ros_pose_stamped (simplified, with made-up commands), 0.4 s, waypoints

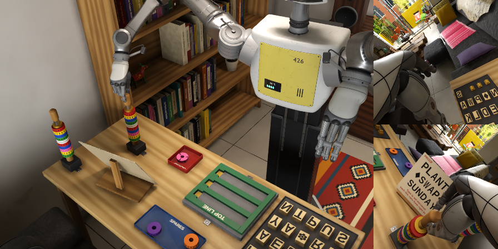R 366 -595 1104, -1 1 -100, 93 36 -1, 13, tips 15 30 134, 16 70 135, 7 49 68, -11 47 60. L 499 246 1339, 0 0 -100, -100 0 0, 104, tips 9 10 133, 25 -112 135, 6 -113 135, -11 -113 131. Base. Camera 1267 374 1990, -62 -46 -63, -55 83 -7
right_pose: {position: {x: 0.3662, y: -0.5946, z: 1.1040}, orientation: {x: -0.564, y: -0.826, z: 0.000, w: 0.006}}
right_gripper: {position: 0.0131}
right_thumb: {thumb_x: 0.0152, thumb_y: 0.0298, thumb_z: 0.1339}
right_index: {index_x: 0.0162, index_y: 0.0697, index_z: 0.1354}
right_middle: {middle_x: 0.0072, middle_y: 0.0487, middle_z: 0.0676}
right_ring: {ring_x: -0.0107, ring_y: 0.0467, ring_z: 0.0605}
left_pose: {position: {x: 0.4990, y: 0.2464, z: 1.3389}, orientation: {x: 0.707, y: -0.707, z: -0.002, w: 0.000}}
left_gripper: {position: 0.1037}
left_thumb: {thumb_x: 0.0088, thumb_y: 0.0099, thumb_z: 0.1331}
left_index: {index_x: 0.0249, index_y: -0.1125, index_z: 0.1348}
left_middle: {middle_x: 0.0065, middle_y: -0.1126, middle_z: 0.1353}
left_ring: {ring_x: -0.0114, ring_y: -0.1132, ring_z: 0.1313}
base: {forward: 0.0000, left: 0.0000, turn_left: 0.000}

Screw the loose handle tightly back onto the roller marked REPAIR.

right_pose: {position: {x: 0.3662, y: -0.5941, z: 1.1044}, orientation: {x: -0.642, y: -0.767, z: -0.002, w: 0.001}}
right_gripper: {position: 0.0000}
right_thumb: {thumb_x: 0.0171, thumb_y: 0.0477, thumb_z: 0.1289}
right_index: {index_x: 0.0184, index_y: 0.0533, index_z: 0.1304}
right_middle: {middle_x: 0.0071, middle_y: 0.0481, middle_z: 0.0678}
right_ring: {ring_x: -0.0107, ring_y: 0.0461, ring_z: 0.0606}
left_pose: {position: {x: 0.4995, y: 0.2464, z: 1.3388}, orientation: {x: 0.707, y: -0.707, z: -0.002, w: 0.000}}
base: {forward: -0.0002, left: 0.0000, turn_left: 0.000}
